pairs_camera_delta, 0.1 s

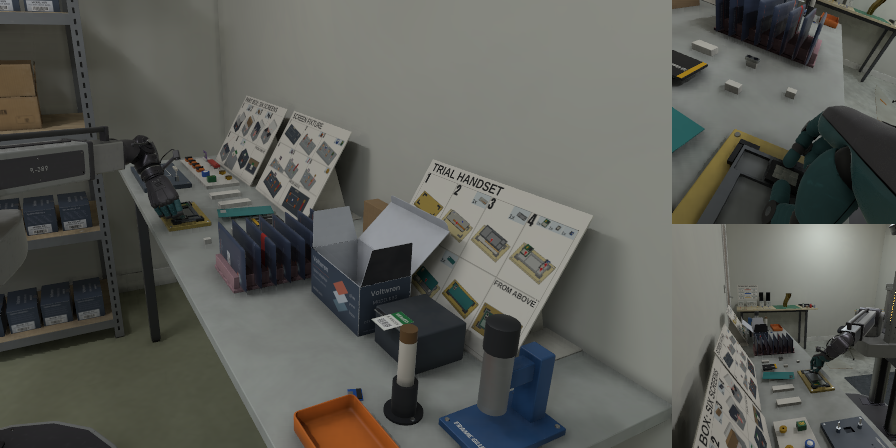R -438 -14 1538, 31 82 48, 41 33 -85, 1, tips 17 32 104, 18 62 105, 7 33 76, -8 29 68, -17 31 61. Base. Camera 1345, 2 -94 -35

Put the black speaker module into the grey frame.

position x=+0 y=+0 z=+0 rotation rx=-0.1 ry=+0.3 rz=-0.7 thumb thumb_x=+0 thumb_y=-1 thumb_z=+1 index index_x=+1 index_y=+0 index_z=+0 middle middle_x=+0 middle_y=+0 middle_z=+0 ring ring_x=+0 ring_y=+0 ring_z=-1 little little_x=-1 little_y=+0 little_z=+0
